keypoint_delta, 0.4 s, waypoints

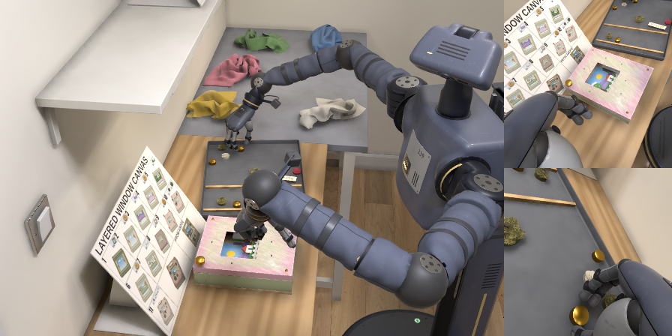R -59 1137 1713, 0 100 1, -80 1 -60, 31, tips 15 23 124, 24 70 126, 7 70 125, -10 40 66, -21 39 60. L 33 858 940, 44 90 5, 66 -29 -69, 77, tips 15 -1 124, 24 -92 126, 6 -93 125, -10 -40 66, -21 -39 60. Base. Camera 1165, -1 59 81, 100 2 0

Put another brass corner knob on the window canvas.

R501508501502501500494499496t500500500i500500500r500500500l500500499 L500500500503499497498500504t500501500i500499500m500500500r500500500l500500498 B500500500
